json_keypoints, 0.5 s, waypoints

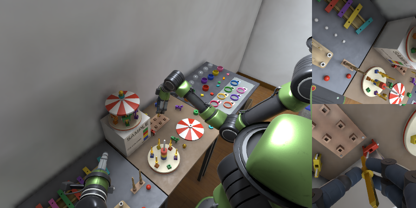R 613 -117 152, 4 30 -95, -82 55 14, 3, tips 0 -10 145, 12 11 147, -12 9 146. L 437 368 337, 52 -27 -81, 44 -73 52, 126, tips 0 75 145, 12 -74 147, -12 -74 147. Base. Camera 123 457 934, 48 -53 -70, -75 -67 0
{"right": {"points": [608.5, -153.2, 266.8, 622.6, -123.3, 150.8, 603.7, -110.7, 154.1], "thumb": [0.0, -10.0, 145.0], "index": [11.5, 10.6, 146.7], "middle": [-11.5, 9.5, 146.4]}, "left": {"points": [375.1, 400.5, 434.8, 469.0, 314.3, 375.7, 405.2, 421.1, 299.1], "thumb": [0.0, 75.2, 145.4], "index": [11.5, -74.1, 146.5], "middle": [-11.5, -74.1, 146.5]}, "base": [0.0, 0.0, 0.000]}

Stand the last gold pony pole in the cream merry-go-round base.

{"right": {"points": [478.6, -92.7, 292.9, 489.9, -52.2, 180.0, 475.2, -39.5, 184.9], "thumb": [0.0, -3.0, 142.4], "index": [11.5, 3.9, 144.1], "middle": [-11.5, 3.4, 144.2]}, "left": {"points": [374.8, 400.7, 435.4, 468.7, 314.5, 376.4, 405.3, 421.6, 299.8]}, "base": [-0.7, -0.7, 0.000]}
